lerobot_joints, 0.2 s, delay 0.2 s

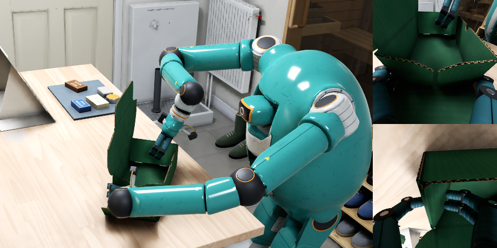R joints 81 40 -69 119 57 -102 23, 434 -75 45, 40 -13 -91, 36 93 3, 33, tips 0 -25 130, 12 27 131, -12 24 131. L joints 68 41 -56 47 134 -88 -12, 520 115 21, -31 -82 -47, -93 37 -2, 126, tips 0 83 140, 12 -81 141, -12 -80 143. Torso joints 478. Base. Camera 761 1395 900, -25 -86 -44, -97 24 7
{"right_j1.pos": 81.0, "right_j2.pos": 39.8, "right_j3.pos": -69.4, "right_j4.pos": 118.8, "right_j5.pos": 56.6, "right_j6.pos": -101.5, "right_j7.pos": 22.8, "right_grip.pos": 26, "right_thumb_x.pos": 0.0, "right_thumb_y.pos": -25.1, "right_thumb_z.pos": 129.9, "right_index_x.pos": 11.5, "right_index_y.pos": 26.6, "right_index_z.pos": 130.5, "right_middle_x.pos": -11.5, "right_middle_y.pos": 23.8, "right_middle_z.pos": 130.8, "left_j1.pos": 68.4, "left_j2.pos": 40.5, "left_j3.pos": -55.8, "left_j4.pos": 47.3, "left_j5.pos": 133.9, "left_j6.pos": -88.0, "left_j7.pos": -12.1, "left_grip.pos": 100, "left_thumb_x.pos": 0.0, "left_thumb_y.pos": 83.3, "left_thumb_z.pos": 139.8, "left_index_x.pos": 11.5, "left_index_y.pos": -81.4, "left_index_z.pos": 140.9, "left_middle_x.pos": -11.5, "left_middle_y.pos": -80.1, "left_middle_z.pos": 142.6, "t1.pos": 477.8, "forward.pos": 0.0, "left.pos": 0.0, "turn_left.pos": 0.0}

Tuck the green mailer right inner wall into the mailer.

{"right_j1.pos": 84.2, "right_j2.pos": 39.4, "right_j3.pos": -76.0, "right_j4.pos": 119.3, "right_j5.pos": 55.0, "right_j6.pos": -101.4, "right_j7.pos": 27.2, "right_grip.pos": 23, "right_thumb_x.pos": 0.0, "right_thumb_y.pos": -21.2, "right_thumb_z.pos": 130.0, "right_index_x.pos": 11.5, "right_index_y.pos": 27.0, "right_index_z.pos": 130.5, "right_middle_x.pos": -11.5, "right_middle_y.pos": 20.8, "right_middle_z.pos": 130.8, "left_j1.pos": 68.7, "left_j2.pos": 40.5, "left_j3.pos": -55.9, "left_j4.pos": 47.2, "left_j5.pos": 133.8, "left_j6.pos": -88.3, "left_j7.pos": -11.7, "left_grip.pos": 100, "left_thumb_x.pos": 0.0, "left_thumb_y.pos": 61.6, "left_thumb_z.pos": 148.1, "left_index_x.pos": 11.5, "left_index_y.pos": -62.4, "left_index_z.pos": 147.9, "left_middle_x.pos": -11.5, "left_middle_y.pos": -59.1, "left_middle_z.pos": 149.6, "t1.pos": 477.3, "forward.pos": 0.0, "left.pos": 0.0, "turn_left.pos": 0.0}
